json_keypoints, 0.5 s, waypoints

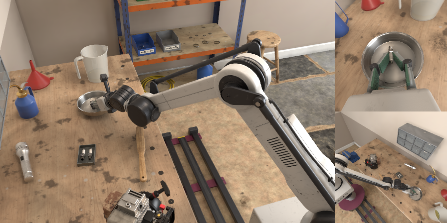R 583 -790 32, 40 -73 -56, -88 -47 -1, 10. Camera 583 284 863, -22 -73 -65, -96 29 0
{"arm": {"points": [535.6, -702.0, 99.2, 596.6, -782.4, 32.5, 570.1, -796.6, 32.3]}}

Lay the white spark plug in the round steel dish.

{"arm": {"points": [536.5, -701.9, 98.7, 606.0, -777.5, 31.4, 560.8, -801.9, 31.8]}}
